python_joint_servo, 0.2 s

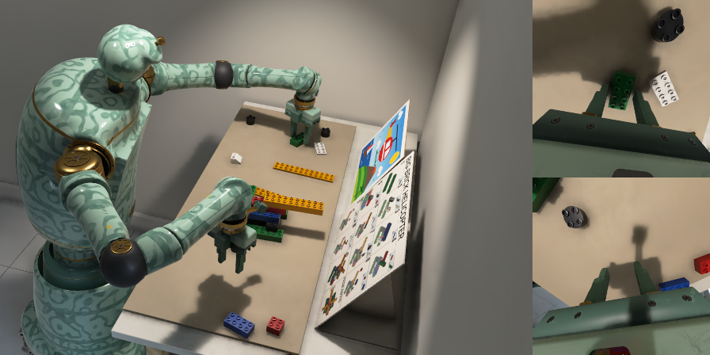R joints 111 62 -90 119 -124 112 -37, 482 -278 68, 1 -1 -100, 84 -54 1, 43. L joints 89 44 -60 71 116 -126 -61, 635 366 31, 0 0 -100, 80 -60 0, 43. Torso joints 168. Base. Camera 569 -1273 1084, -2 80 -60, 99 7 7
right.servo_j([1.940, 1.081, -1.578, 2.077, -2.167, 1.953, -0.643])
right.gripper.move(0.043)
left.servo_j([1.549, 0.776, -1.045, 1.239, 2.027, -2.200, -1.063])
left.gripper.move(0.043)
torso.move(0.168)
base.move(0.000, 0.000, 0.000)

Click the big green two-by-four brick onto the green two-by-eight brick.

left.servo_j([1.541, 0.776, -1.041, 1.236, 2.016, -2.190, -1.073])
